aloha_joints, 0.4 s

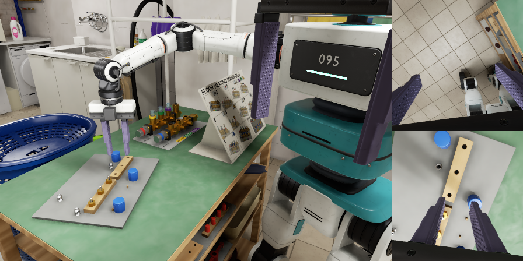R joints 102 58 -117 76 -80 76 -42, 511 -434 909, -1 0 -100, -84 54 1, 43. L joints 116 32 -82 79 -71 115 -127, 474 183 1207, 0 0 -100, 0 -100 0, 128. Torso joints 388. Base. Camera 737 354 1328, -51 -76 -41, -83 55 1
[2.019, 0.550, -1.423, 1.374, -1.245, 2.005, -2.216, 1.00, 1.776, 1.008, -2.039, 1.332, -1.389, 1.325, -0.726, 0.33, 0.388, 0.000, 0.000, 0.000]

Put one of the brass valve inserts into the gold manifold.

[2.018, 0.550, -1.423, 1.374, -1.244, 2.005, -2.216, 1.00, 1.639, 0.721, -1.971, 1.029, -1.335, 1.297, -1.031, 0.33, 0.388, 0.000, 0.000, 0.000]
